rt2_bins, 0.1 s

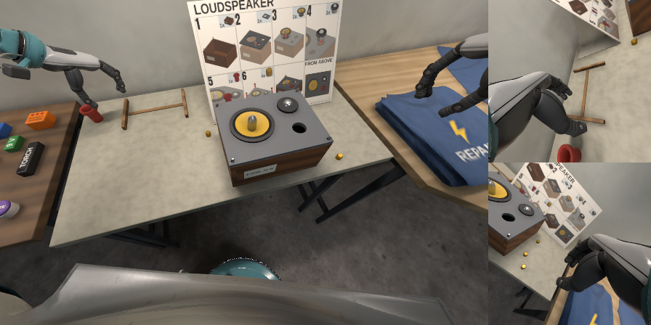R 484 -321 212, 0 0 -100, 94 34 0, 35, tips 15 22 124, 21 71 125, 4 72 126. L 574 415 106, -1 -1 -100, -86 51 0, 67, tips 15 -6 124, 21 -88 125, 4 -87 125. Base. Camera 198 5 425, 51 4 -86, 8 -100 0

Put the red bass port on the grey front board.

0 128 128 128 128 128 128 163 128 128 128 128 128 128 128 128 128 129 146 125 128 128 132 77 128 128 128 128 128 128 128 128 128 128 128 128
